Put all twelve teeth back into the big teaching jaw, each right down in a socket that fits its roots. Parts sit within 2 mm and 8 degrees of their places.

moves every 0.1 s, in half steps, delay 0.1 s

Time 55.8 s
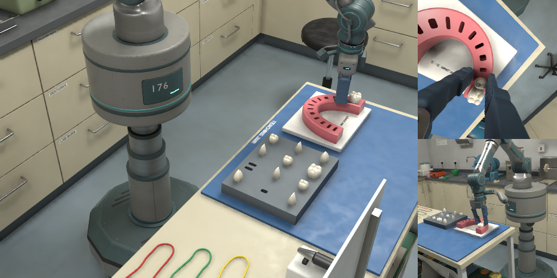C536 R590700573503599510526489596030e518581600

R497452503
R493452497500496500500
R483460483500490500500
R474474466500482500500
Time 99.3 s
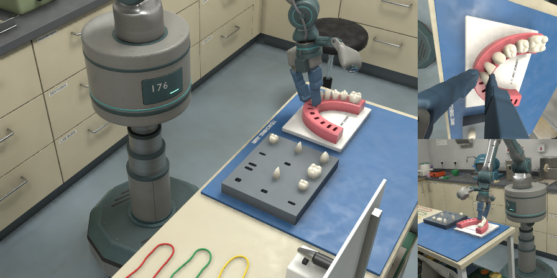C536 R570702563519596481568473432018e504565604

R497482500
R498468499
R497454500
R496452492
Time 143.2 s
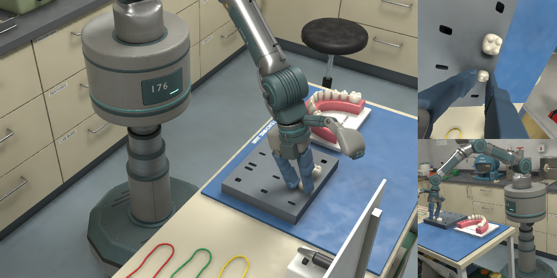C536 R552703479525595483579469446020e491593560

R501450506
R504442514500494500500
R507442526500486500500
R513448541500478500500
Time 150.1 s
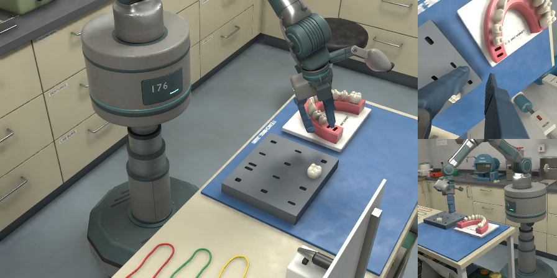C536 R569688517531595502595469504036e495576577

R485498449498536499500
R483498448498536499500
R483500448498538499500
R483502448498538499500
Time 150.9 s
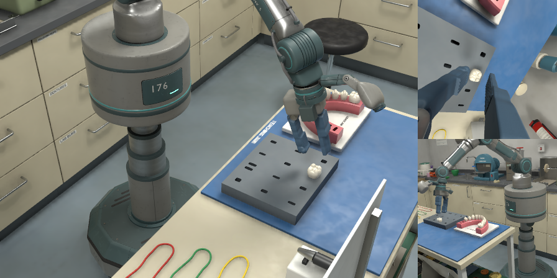C536 R563692495529595485582467454036e494582570

R492516475499518502500
R494506488499510502500
hold
R497498503498500499500
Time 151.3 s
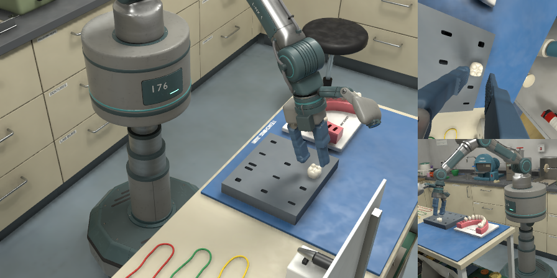C536 R562694491526595482578468446036e494584569

hold
hold
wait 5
R500508503
R499520504
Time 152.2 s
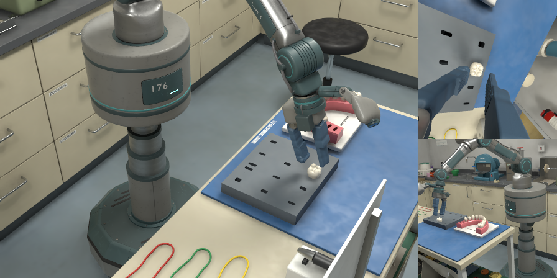C536 R562695491527594482578467447036e494584568

R500530503
R499528502
R496524502
R495518503
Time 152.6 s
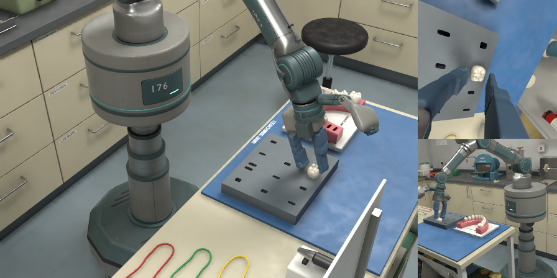C536 R562701491527595482578467447036e496588567

R496508502
R497502503
hold
R499498502500500500486
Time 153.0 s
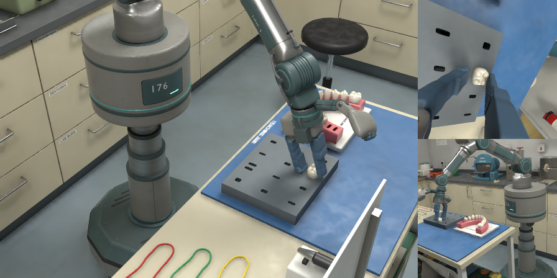C536 R561703492527594482578467447036e496588567

hold
hold
hold
hold
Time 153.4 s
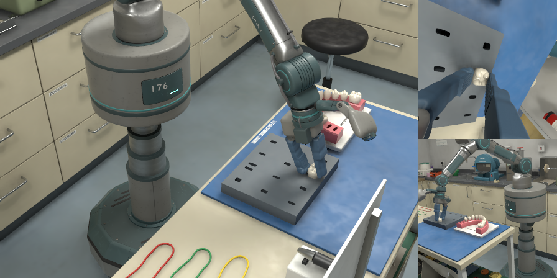C536 R561704492527595482578467447028e496588567

hold
R497496503500500500491
hold
hold
hold
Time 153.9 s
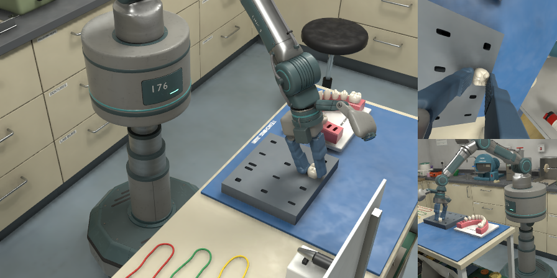C536 R561703492527595482578467447028e496588567

R499490502
R499480502
R499464502
R497452503500498500500
R501442508500494500500
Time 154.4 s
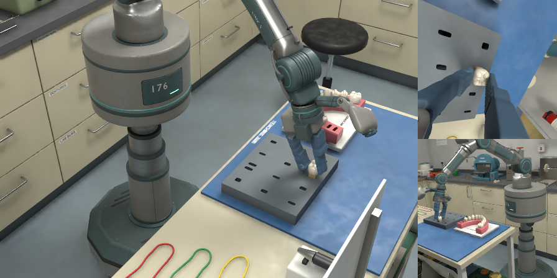C536 R561698492527595482578467447028e495585568

R505440517500486500500
R510448529500478500500
R514458537500470500500
R516470541500464500500
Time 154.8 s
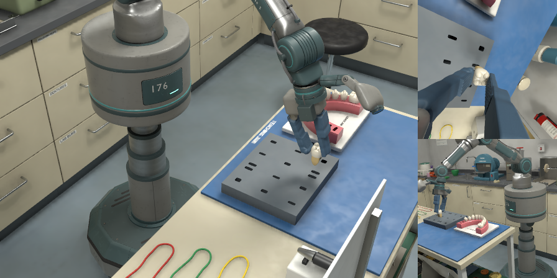C536 R563687496529595485584467457028e493579572

R517480542501462498500
R518488545501462498500
R518492545501462498500
R516494547501460498500
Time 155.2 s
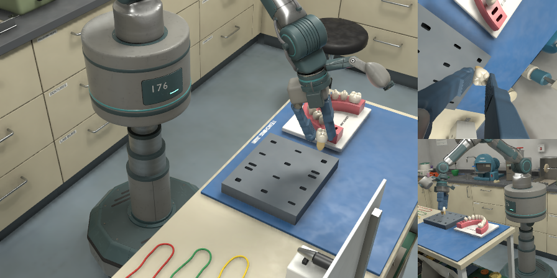C536 R567684505532594493593467483028e493577575

R515496545501460498500
R515494545500462500500
R515494545500462500500
R515494545500462500500
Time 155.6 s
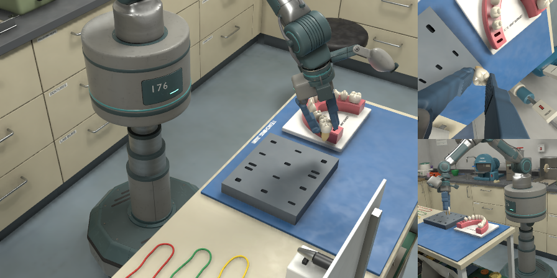C536 R571683514533594503594467510028e495576577

R515494545503462500500
R516494544503460500500
R515496545501460498500
R515496545501462498500
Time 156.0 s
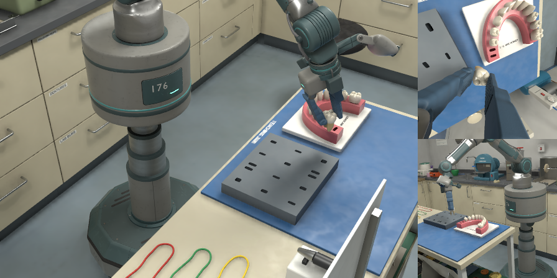C536 R574683524530594513587467537028e497577578

R513496544500462500500
R513498544500462500500
R513500544500464500500
R511502537503468500500
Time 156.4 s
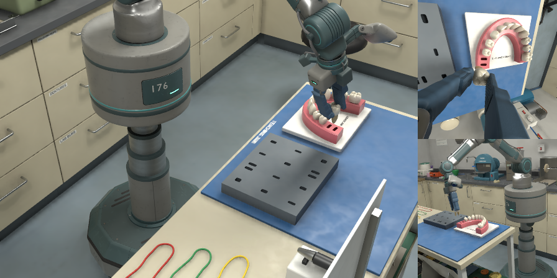C536 R578683533526594521573467560028e501578580

R507502529503476500500
R503502515500486500500
R499498507500494500500
hold
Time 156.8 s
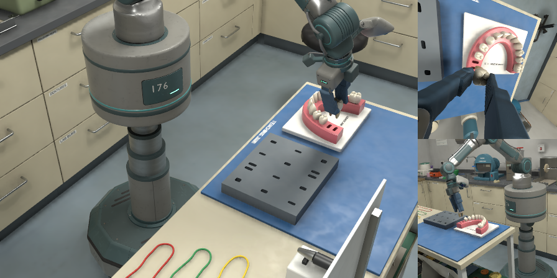C536 R580684538522594525563467571028e503580580

hold
hold
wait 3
R496496499
hold
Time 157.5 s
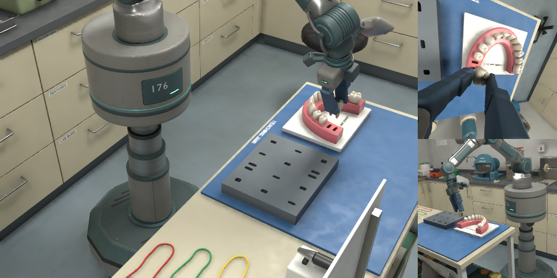C536 R580684538522594525563467570028e503580580

hold
hold
R499512502
R499526502
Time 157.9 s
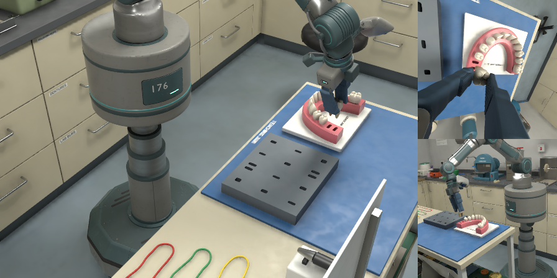C536 R580685538522594525563467570028e503580580

R499536502
R497538500
R497536500
R497532500
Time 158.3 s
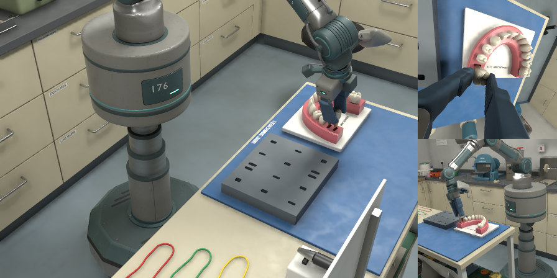C536 R580693538522594525562466570028e505584578

R496528502
R496522502
R497514500
R497508500
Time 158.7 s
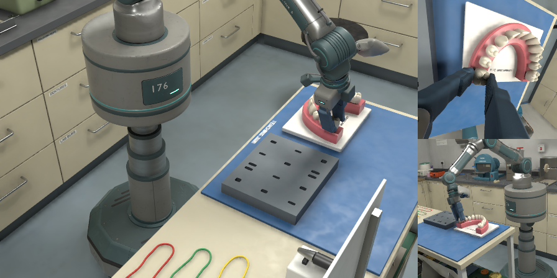C536 R580699538522594525563466570028e506587577

R497502500
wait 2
R497498500500500500510
R497498500501500498508
hold
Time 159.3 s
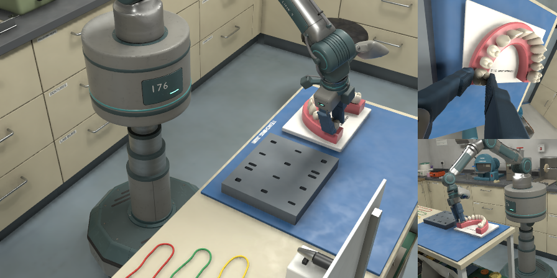C536 R580699538522594526563466570029e506587577

hold
R497490500
R496480502
R497464503
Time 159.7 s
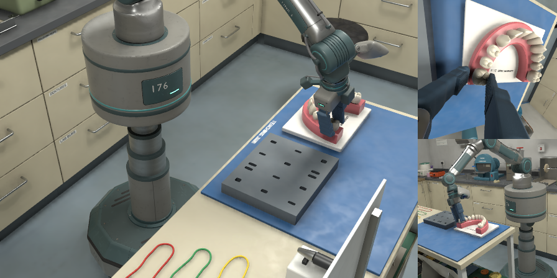C536 R580698538523594526562466570036e506586577

R497452503
R495440503496500499524
R489432507490502500500
R481426510482502501500
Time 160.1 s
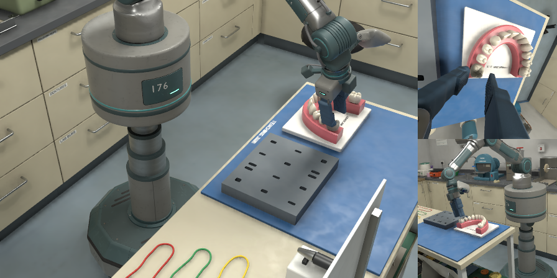C536 R579688538523594524562467571036e502578581

R475428515474502500500
R469436516470504499500
R465448518467506499500
R466458519467504499500
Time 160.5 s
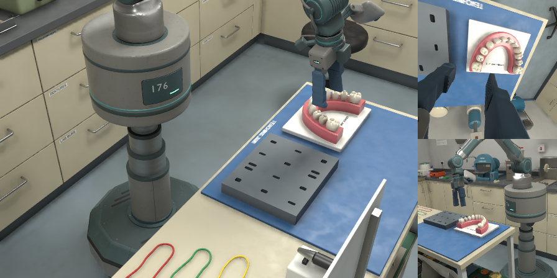C536 R574674541524597504564481574060e494562594

R471466517470504499500
R476472511476504498500
R484480507483502499500
R489486504492500501500
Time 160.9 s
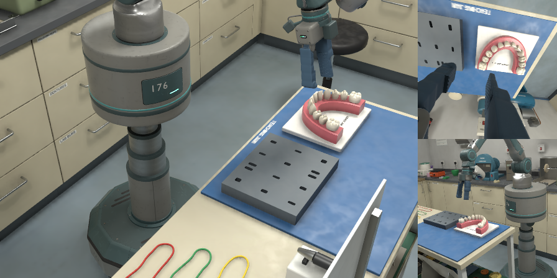C536 R569668544525595484566495575060e488554604

R493494502496500502500
hold
hold
hold
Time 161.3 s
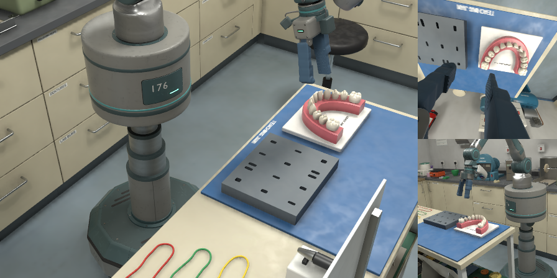C536 R568667545525595481566498575060e487554604

hold
hold
hold
hold
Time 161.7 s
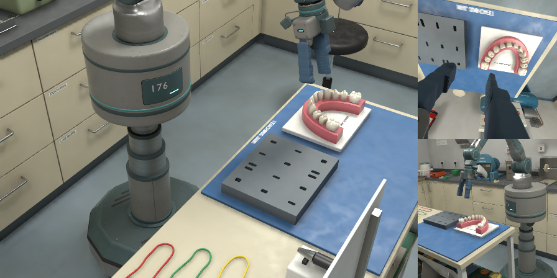C536 R568667545525595481566498575060e487554605

hold
hold
hold
hold
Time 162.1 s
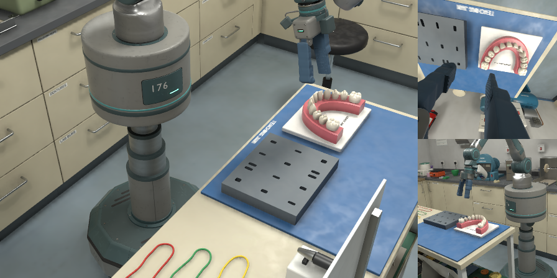C536 R568667545524595481566498575060e487554604

done
